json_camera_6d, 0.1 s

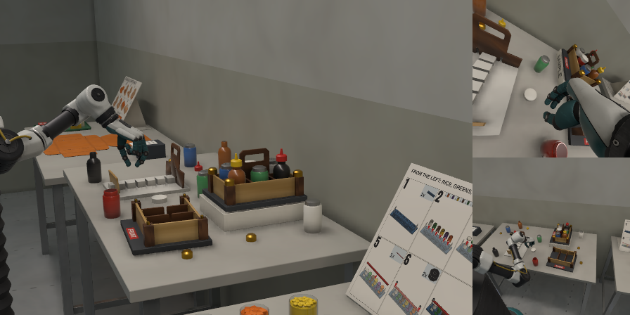R -311 14 1943, 3 97 23, 100 -3 1, 12, tips 15 33 124, 24 61 126, 6 61 125, -10 40 66, -22 39 59. Base. Camera 1431, -2 -97 -23
{"arm": {"position": [-0.311, 0.014, 1.943], "rotation": [-0.021, -0.231, 0.973, 0.999, -0.033, 0.014], "gripper": 0.012, "thumb": [0.015, 0.033, 0.124], "index": [0.024, 0.061, 0.126], "middle": [0.006, 0.061, 0.125], "ring": [-0.010, 0.040, 0.066], "little": [-0.022, 0.039, 0.059]}, "base": [0.000, 0.000, 0.000]}

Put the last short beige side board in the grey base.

{"arm": {"position": [-0.333, 0.009, 2.001], "rotation": [-0.320, -0.212, 0.923, 0.947, -0.099, 0.306], "gripper": 0.012, "thumb": [0.015, 0.033, 0.124], "index": [0.024, 0.062, 0.125], "middle": [0.006, 0.061, 0.125], "ring": [-0.010, 0.040, 0.066], "little": [-0.021, 0.039, 0.058]}, "base": [0.000, 0.000, 0.000]}
